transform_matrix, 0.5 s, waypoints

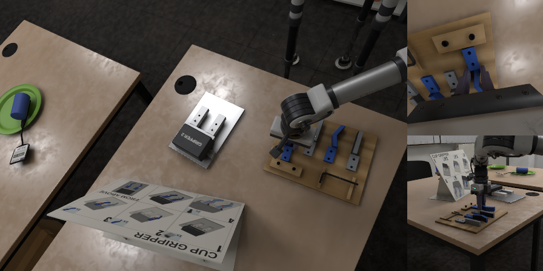R 722 -101 26, 0 0 -100, -18 -98 0, 23. Camera 1023 -122 821, -32 -28 -90, -25 94 -21
matrix: 0.984 -0.176 -0.002 0.722 -0.176 -0.984 -0.003 -0.101 -0.001 0.004 -1.000 0.026; gripper: 0.023

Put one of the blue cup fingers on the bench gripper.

matrix: 0.980 -0.200 0.002 0.721 -0.200 -0.980 -0.005 -0.137 0.002 0.004 -1.000 0.093; gripper: 0.000
